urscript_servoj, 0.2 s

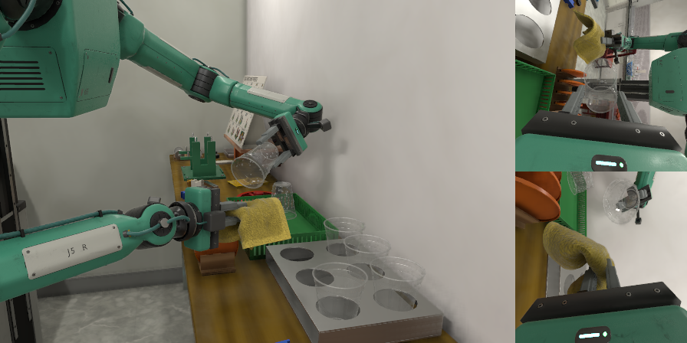R joints -20 26 -36 121 -13 -7 107, 396 -33 179, 76 64 -12, 5 13 99, 15. L joints 55 46 -74 83 135 -93 147, 482 187 255, -65 -67 -36, -48 -1 88, 59. Torso joints 818. Base. Camera 347 -817 452, 11 97 -23, 99 -11 0
servoj([-0.3488, 0.4501, -0.6215, 2.1082, -0.2354, -0.1179, 1.8692]) # right
rq_move(220) # right
servoj([0.9675, 0.7989, -1.2864, 1.4537, 2.3533, -1.6218, 2.5616]) # left
rq_move(119) # left
set_torso([0.818])
set_base([0.000, 0.000, 0.0000])

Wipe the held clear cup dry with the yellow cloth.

servoj([-0.3558, 0.3967, -0.5963, 2.0055, -0.2353, -0.0469, 1.8578]) # right
rq_move(235) # right
servoj([1.0132, 0.7947, -1.3058, 1.5039, 2.2302, -1.5912, 2.5623]) # left
rq_move(124) # left
set_base([0.000, 0.000, -0.0001])
